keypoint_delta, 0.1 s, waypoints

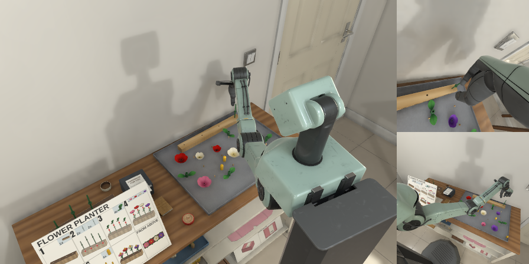R 173 1014 1359, 0 100 -2, 11 2 99, 11, tips 19 35 149, 21 77 150, 8 52 90, -13 48 79. Base. Camera 1215, -1 67 74, 100 1 0

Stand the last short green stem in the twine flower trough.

R512500512499503509504499518t500500500i500500500m500500499r500500499 B500500500
